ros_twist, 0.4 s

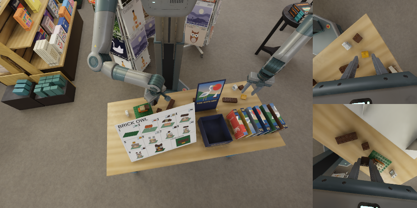R 428 -54 94, -12 -13 -99, 75 -66 0, 31. L 278 573 69, 0 0 -100, 21 98 0, 52. Base. Camera 863 59 910, -46 -10 -88, -12 99 -5

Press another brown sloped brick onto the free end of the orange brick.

right_twist: {linear: {x: 0.028, y: -0.087, z: 0.011}, angular: {x: 0.00, y: 0.00, z: -1.42}}
right_gripper: {position: 0.021}
left_twist: {linear: {x: 0.000, y: 0.000, z: 0.000}, angular: {x: 0.00, y: 0.00, z: 0.00}}
left_gripper: {position: 0.052}
cmd_vel: {linear: {x: 0.000, y: 0.000}, angular: {z: 0.000}}
